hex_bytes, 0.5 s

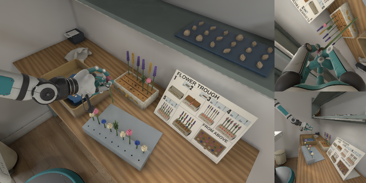R -111 487 480, 68 41 61, -67 0 74, 25, tips 0 -14 148, -11 3 116, 15 20 146, -14 19 146, 21 7 90. Base. Camera 847, 1 76 65, 100 -2 0

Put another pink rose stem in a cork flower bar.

71D916A249467F98EAEF3800800800800800800800800800800800800800800800800800800
